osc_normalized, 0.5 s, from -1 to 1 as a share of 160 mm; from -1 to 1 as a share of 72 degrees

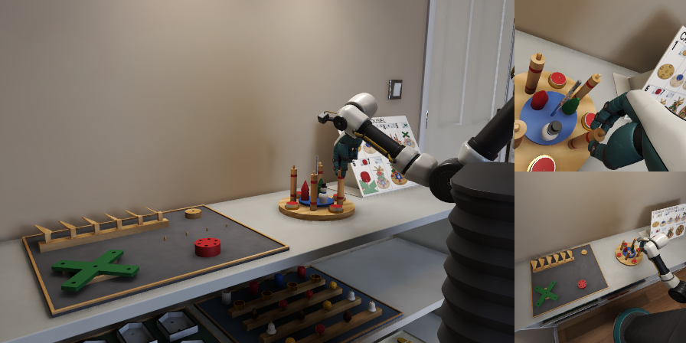R 530 -306 948, -1 4 -100, 64 -77 -4, 13, tips 15 33 124, 24 61 125, 7 60 125, -10 43 56, -22 42 51. Base. Camera 32 871 1205, 56 -81 -20, -82 -57 0

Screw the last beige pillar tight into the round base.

[0.006, -0.004, -0.001, -0.003, 0.000, -0.053, 0.69, -0.003, -0.066, 0.014, 0.006, 0.034, 0.007, 0.007, 0.035, 0.011, 0.000, 0.000, 0.000, 0.000, 0.000, 0.000, 0.000, 0.000, 0.000]
